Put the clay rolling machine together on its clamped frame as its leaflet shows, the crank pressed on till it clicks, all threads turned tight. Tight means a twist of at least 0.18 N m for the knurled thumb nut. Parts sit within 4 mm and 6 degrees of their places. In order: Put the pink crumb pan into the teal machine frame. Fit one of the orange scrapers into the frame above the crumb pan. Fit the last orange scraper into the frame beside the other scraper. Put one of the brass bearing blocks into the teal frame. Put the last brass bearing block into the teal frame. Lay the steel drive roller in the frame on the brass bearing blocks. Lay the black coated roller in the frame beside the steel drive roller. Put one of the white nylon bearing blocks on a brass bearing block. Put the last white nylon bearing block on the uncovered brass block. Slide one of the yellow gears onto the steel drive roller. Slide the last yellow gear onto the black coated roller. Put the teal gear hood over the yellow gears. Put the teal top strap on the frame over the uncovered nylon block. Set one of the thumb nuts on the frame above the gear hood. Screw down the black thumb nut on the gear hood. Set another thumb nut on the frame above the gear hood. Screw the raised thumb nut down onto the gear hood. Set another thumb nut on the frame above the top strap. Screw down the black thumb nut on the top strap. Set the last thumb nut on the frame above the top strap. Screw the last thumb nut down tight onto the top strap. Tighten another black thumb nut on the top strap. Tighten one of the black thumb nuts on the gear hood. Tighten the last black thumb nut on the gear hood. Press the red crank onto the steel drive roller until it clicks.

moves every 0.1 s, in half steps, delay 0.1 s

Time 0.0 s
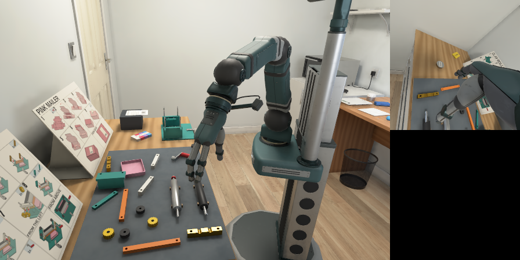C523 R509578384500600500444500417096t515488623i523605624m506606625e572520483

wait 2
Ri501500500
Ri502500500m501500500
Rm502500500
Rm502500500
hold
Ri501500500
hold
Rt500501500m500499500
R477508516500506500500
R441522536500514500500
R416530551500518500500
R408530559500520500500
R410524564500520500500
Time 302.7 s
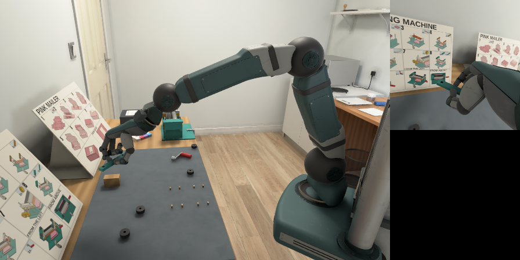C523 R442587404478589461413500549003t518533606i518558608m506545563e565518416

R454500604499518502500
R463498607501518503500
R476498608502518501500
R488500611502518501500
R495500615502518501500i501494497
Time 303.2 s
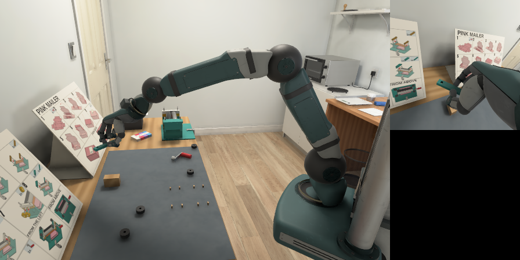C523 R433587428472589464421500561003t518533606i518558608m506545563e558522421

R498500614500518500500t499503498i501495497
R498498614500518500500t499502498
R499500615500518500500t499501499i501496498
R500500613502518501500t500500499i501497498m500500501
R500502613502516501500m500500502
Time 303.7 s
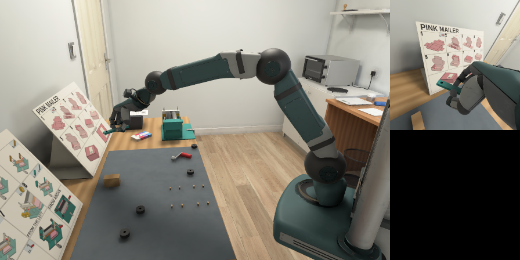C523 R431587457467589469432500573003t518533606i518558608m506545563e554525430

R498500612502516501500
R500500613500518500500m500500502
R503500612500516500500
R509500612502516501500
R519500610501516503500
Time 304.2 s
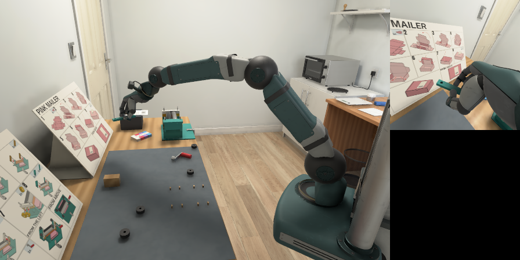C523 R431587486462589475444500583004t518532606i519558607m506545565e549532440

R532500606499518502500
R545500603500516500500
R550500601500516500500
R553500600502516501500
R553498600502516501500
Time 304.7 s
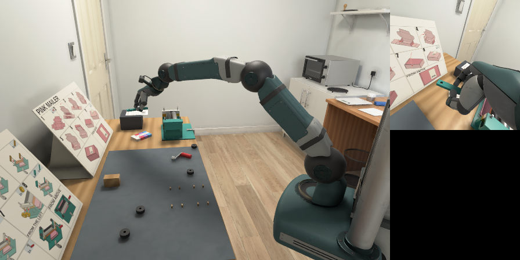C523 R439587514459589481457500590004t518532606i519558607m506545565e549536450

R553498600500516500500
R554502598500516500500
R554502598500516500500
R555498599500516500500
R555500601500516500500
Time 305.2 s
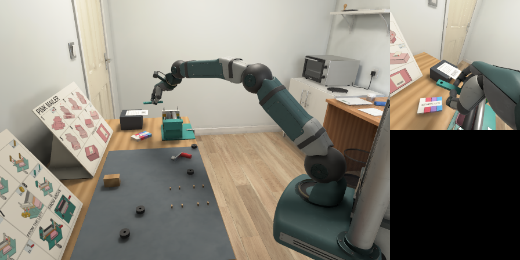C523 R452587540456589488471499596004t518532606i519558607m506545565e552540460

R553500600502516501500
R553504595502514501500
R547516584500512500500
R537532568500510500500
R522550539
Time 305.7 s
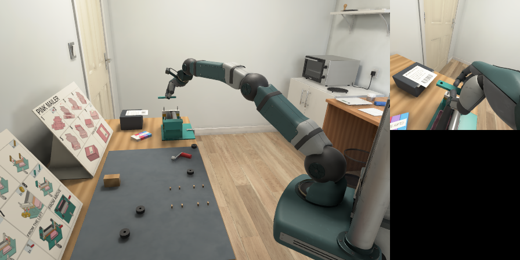C523 R467589567455589494485499599004t518532606i519558607m506545565e554554474

R508556515
R504542502
R502522501
R502508501
hold
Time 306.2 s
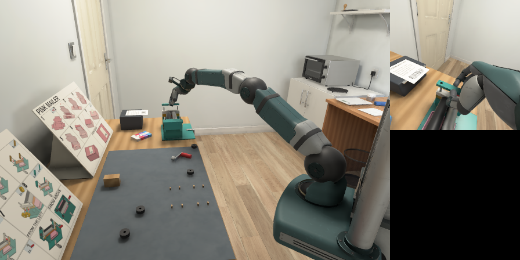C523 R468599570455589495487499599004t518532606i519558607m506545565e554554475

hold
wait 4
R498498499
hold
hold
hold
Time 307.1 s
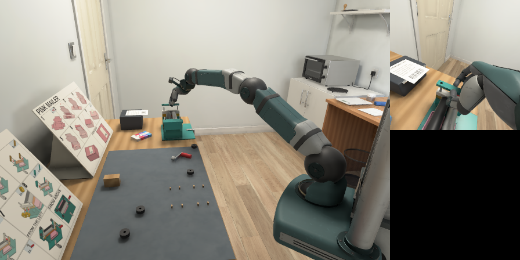C523 R468599570455589495487499599004t518532606i519558607m506545565e554554475

R500504500500504504500
R500508500499506506500
R502510501500504504500
R501510503
R499512502
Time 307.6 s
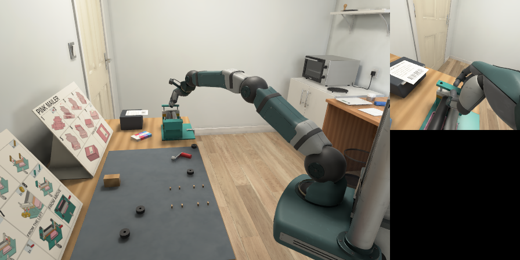C523 R468601570452588496489499599004t518532606i519558607m506545565e554553474

R500512500
hold
R500502500
hold
hold
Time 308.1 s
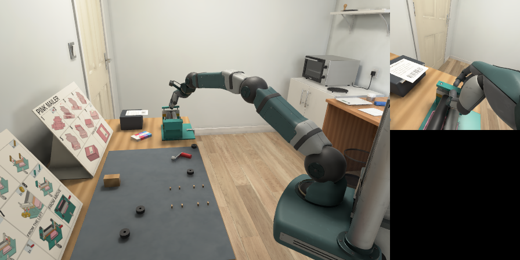C523 R468603570452588496489499599004t518532606i519558607m506545565e554553474

R500510500
R500518500
R500520500
R500514500
hold
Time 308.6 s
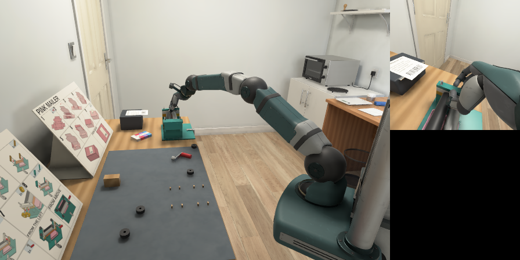C523 R468606570452588496489499599004t518532606i519558607m506545565e554554475

hold
Ri500498500
Ri500499500
Rt500499500i500501500
Rt500496501i500503499
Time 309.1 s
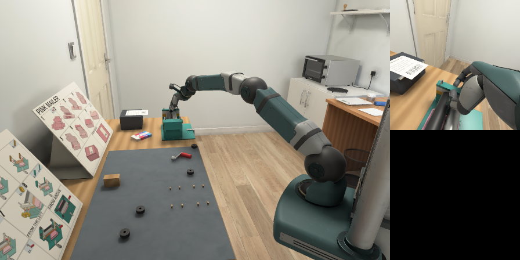C523 R468606570452588496489498599004t518532606i519558608m506545565e554554475

Rt500494501i500505499
Rt499492500i499510500m500499504
Rt499497500i498507501m500500506
Rm500499507
R500498500
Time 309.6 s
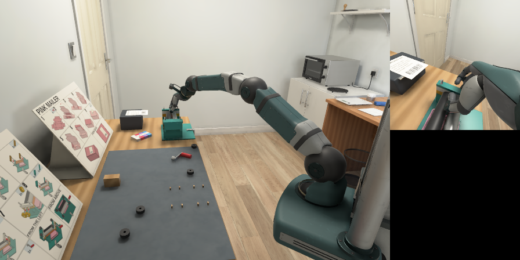C523 R468606570452588496489499599015t517525607i517567608m506544571e554554475

R500484500m500500503
R500468500
R500454500
R500446500
R500436500
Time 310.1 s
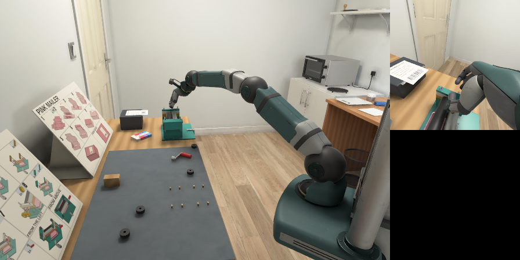C523 R468598570452588496489499599015t517526607i517567608m506544574e554553474

R500432500
R500450500
R500476500
R498492499
hold
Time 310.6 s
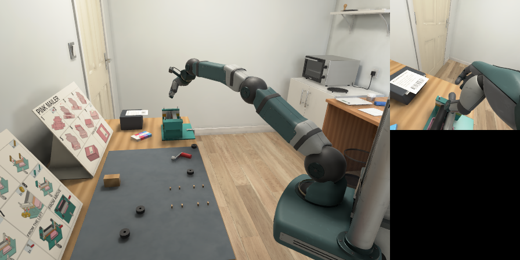C523 R468587570452588496489499599015t517526607i517567608m506544574e554554475

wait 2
Rt501500501i500502502
Rt501494509i498509511
Rt502481517i498523517
Rt501469516i498531514
Rt499469508i500525506
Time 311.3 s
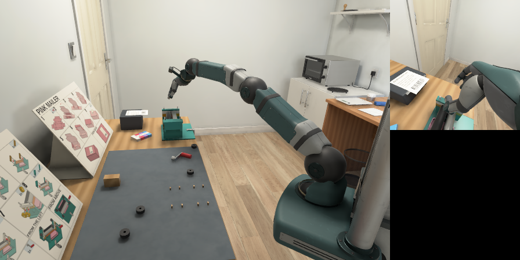C523 R468587570452588496489499599033t519515620i515583623m506544574e554554475

Rt498479501i501513500
Rt497490498i501506498
hold
hold
hold
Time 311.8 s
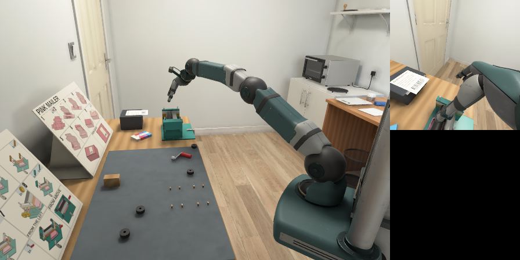C523 R468587570452588496489499599069t516488623i515602625m506544574e554554475

R476498462501492498500t500515501i500490500
R450498423503482495500t500517501i500489500
R437498402503478493500
R438500405503478493500t499512500i499490499
R438500405503476493500t499514500i499488500
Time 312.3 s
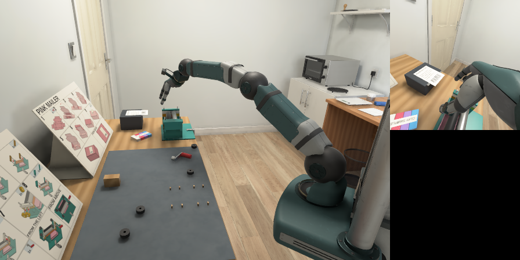C523 R458587555456589492477497597048t516504624i516590625m506544574e552548469

R437498404505476494500t500507500i500487500
R437500404505476494500t500505500i500495500
R439498403503476495500t500503500i500496500
R443500400503476495500
R446500398504476495500t500503500i500498500
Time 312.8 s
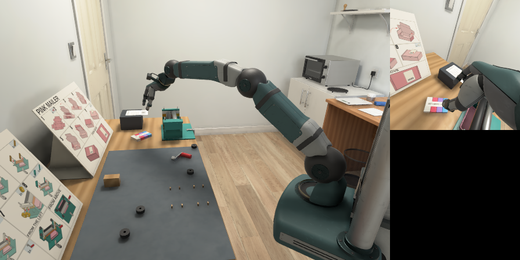C523 R443587530464592487456496590031t515515624i515578625m506544574e548543459

R454498395505476494500i501496500
R463498390505476494500t500499500i500499500
R470500389505476494500t500501500i500501500
R473498388504476495500i500502500
R473498388504476495500t500501500i500501500
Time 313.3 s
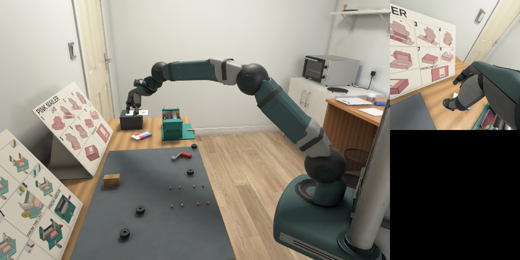C523 R432587499472595484435494576028t515517624i515576625m506544574e546537446

R474500386505474494500
R474500386505474494500
R477500388504474495500
R485498387506474496500
R494498385506474496500
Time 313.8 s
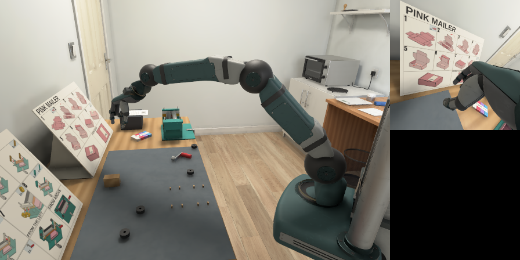C523 R427587469481597484419494558028t515517624i515576625m506544574e546533435

R503498384506474496500
R510500385506474496500
R512500384506474496500
R512500384506474496500
R514500385506474496500
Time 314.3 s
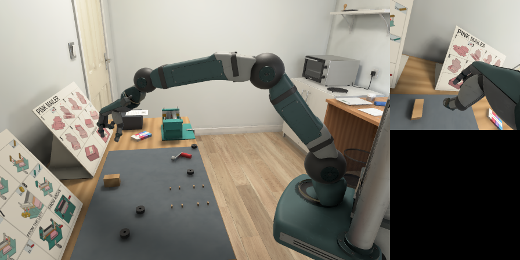C523 R429587443487598486408493539028t515517624i515576625m506544574e550528427

R516500386506474496500
R522508387506474496500
R528518389506472496500
R536530395508474497500
R542538400507474499500
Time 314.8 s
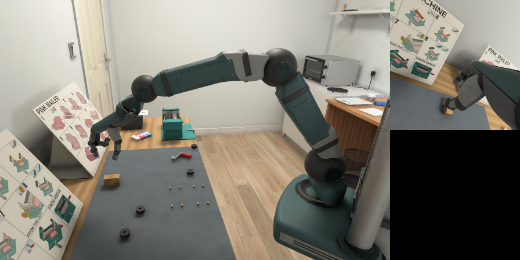C523 R436591411493599491401494512028t515517624i515576625m506544574e556523416

R547544405505474498500
R549548406506474496500
R549548406505474498500
R549548406507474499500
R549548406507472499500
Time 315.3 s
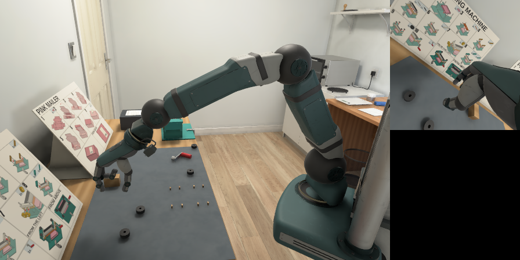C523 R448602390496600496401495490028t515517624i515576625m506544574e560521411

R546546411505474498500
R532530440503484499500
R515512472500492500500
R504502491500498500500
R501500494
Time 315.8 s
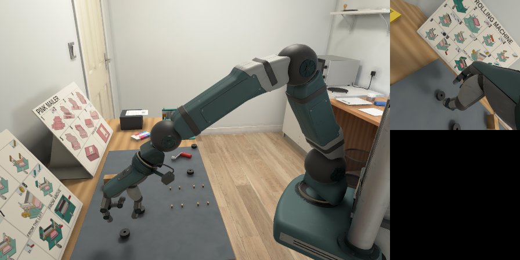C523 R456610375496600499403496475028t515517624i515576625m506544574e562520407

hold
hold
hold
R502524501
R503548499501498498500
R503548499
